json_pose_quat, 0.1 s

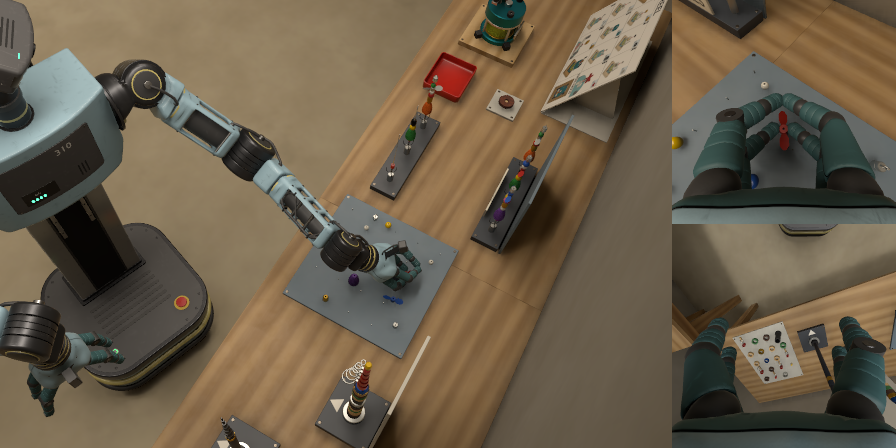R 500 -173 1131, 0 0 -100, 0 100 0, 112, tips 19 -66 131, 19 66 131, -19 66 131, -19 -66 131. L 653 504 828, 43 63 -65, 83 -56 0, 0, tips 19 5 131, 19 -8 131, -19 -12 131, -19 12 131. Base. Camera 966 -86 2239, -32 34 -88, 66 75 5
{"right": {"position": [0.500, -0.173, 1.131], "rotation": [0.001, 0.000, -1.000, 0.000], "gripper": 0.112, "thumb": [0.019, -0.066, 0.131], "index": [0.019, 0.066, 0.131], "middle": [-0.019, 0.066, 0.131], "ring": [-0.019, -0.066, 0.131]}, "left": {"position": [0.653, 0.504, 0.828], "rotation": [0.196, -0.801, -0.426, -0.373], "gripper": 0.000, "thumb": [0.019, 0.005, 0.131], "index": [0.019, -0.008, 0.131], "middle": [-0.019, -0.012, 0.131], "ring": [-0.019, 0.012, 0.131]}, "base": [0.000, 0.000, 0.000]}

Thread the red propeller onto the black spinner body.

{"right": {"position": [0.499, -0.173, 1.132]}, "left": {"position": [0.644, 0.513, 0.871], "rotation": [0.188, -0.810, -0.408, -0.376], "thumb": [0.019, 0.002, 0.129], "index": [0.019, -0.004, 0.129], "middle": [-0.019, -0.007, 0.129], "ring": [-0.019, 0.007, 0.129]}}
